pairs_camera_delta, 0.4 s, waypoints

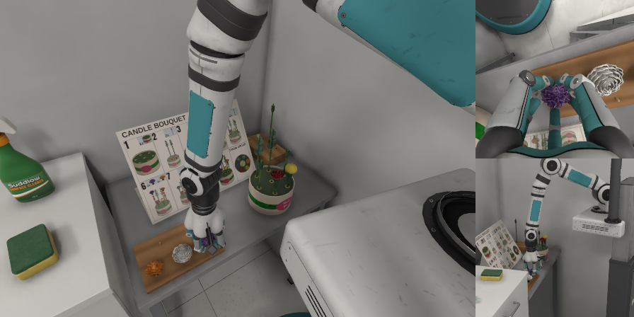R -85 234 662, -2 79 62, -78 -40 48, 11, tips 0 -16 144, 13 -4 145, 8 10 145, -6 9 144, -11 -4 146. Camera 628, 2 -78 -62

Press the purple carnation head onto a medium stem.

position x=+0 y=-22 z=-18 grip=-11 thumb thumb_x=+0 thumb_y=+2 thumb_z=-1 index index_x=-12 index_y=+3 index_z=-7 middle middle_x=-7 middle_y=-8 middle_z=-6 ring ring_x=+5 ring_y=-7 ring_z=-5 little little_x=+15 little_y=+5 little_z=-9
